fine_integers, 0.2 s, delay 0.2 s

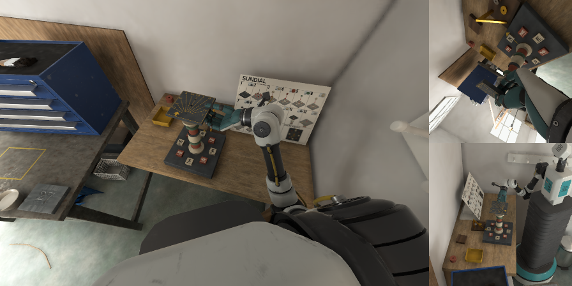R 470 -99 309, 56 78 27, 21 18 -96, 5, tips 15 42 124, 20 62 124, 4 62 125, -12 61 121, -27 63 109. Base. Camera 62 -21 679, 55 -14 -82, -25 -97 0
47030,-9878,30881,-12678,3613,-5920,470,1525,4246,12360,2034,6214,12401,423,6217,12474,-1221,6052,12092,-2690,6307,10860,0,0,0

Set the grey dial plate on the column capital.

46481,-9037,29742,-12619,3430,-5662,0,1692,7649,10362,1996,4596,11817,470,5164,12121,-1177,5706,11985,-2697,6300,10862,0,-2,1
